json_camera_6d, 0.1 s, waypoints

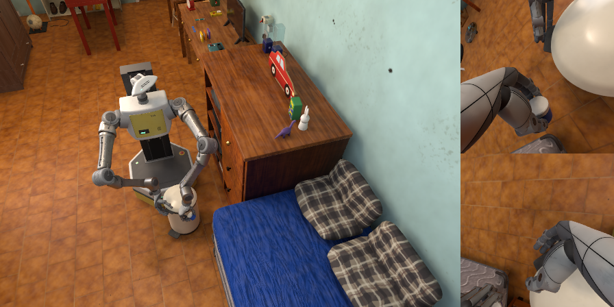R -435 402 2182, 81 59 6, -53 69 50, 59, tips 12 13 134, 25 88 136, 6 89 135, -11 90 131. L -274 429 2143, 48 59 66, 83 -54 -12, 38, tips 14 -21 134, 25 -76 135, 7 -76 135, -11 -70 131. Camera 2315, 0 -65 -76
{"right": {"position": [-0.435, 0.402, 2.182], "rotation": [-0.247, 0.434, -0.866, -0.534, 0.685, 0.495], "gripper": 0.059, "thumb": [0.012, 0.013, 0.134], "index": [0.025, 0.088, 0.136], "middle": [0.006, 0.089, 0.135], "ring": [-0.011, 0.090, 0.131]}, "left": {"position": [-0.274, 0.429, 2.143], "rotation": [-0.282, -0.605, 0.745, 0.832, -0.541, -0.123], "gripper": 0.038, "thumb": [0.014, -0.021, 0.134], "index": [0.025, -0.076, 0.135], "middle": [0.007, -0.076, 0.135], "ring": [-0.011, -0.070, 0.131]}}

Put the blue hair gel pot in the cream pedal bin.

{"right": {"position": [-0.426, 0.375, 2.156], "rotation": [-0.188, 0.435, -0.880, -0.549, 0.697, 0.462], "gripper": 0.059, "thumb": [0.012, 0.013, 0.134], "index": [0.025, 0.088, 0.136], "middle": [0.006, 0.089, 0.135], "ring": [-0.011, 0.089, 0.131]}, "left": {"position": [-0.274, 0.428, 2.143], "rotation": [-0.282, -0.604, 0.745, 0.832, -0.540, -0.124], "gripper": 0.024, "thumb": [0.013, -0.035, 0.131], "index": [0.024, -0.068, 0.133], "middle": [0.006, -0.071, 0.134], "ring": [-0.011, -0.071, 0.131]}}
